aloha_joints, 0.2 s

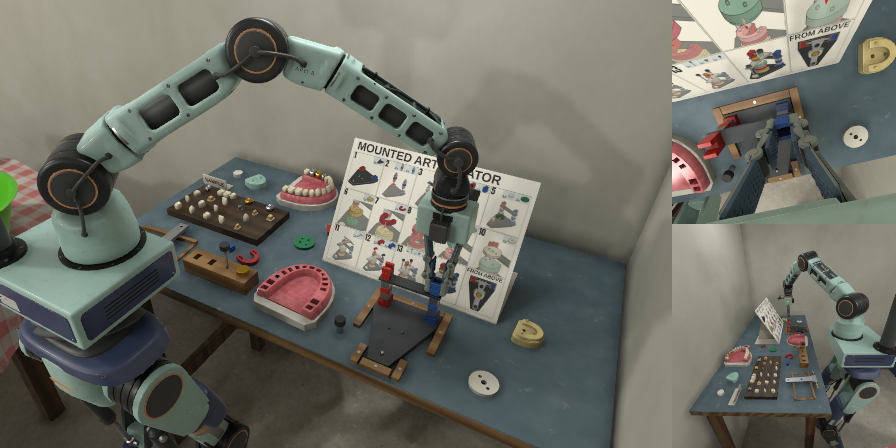R joints 52 53 -15 70 13 58 -69, 338 -539 950, 0 -1 -100, 1 -100 1, 17. Torso joints 416. Base. Camera -412 -714 1586, 73 39 -56, 48 -88 1
[0.901, 0.922, -0.261, 1.225, 0.234, 1.013, -1.198, 0.12, 0.416, 0.000, 0.000, 0.000]

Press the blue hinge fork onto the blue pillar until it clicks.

[0.904, 0.949, -0.256, 1.213, 0.237, 1.006, -1.198, 0.07, 0.416, 0.000, 0.000, 0.000]
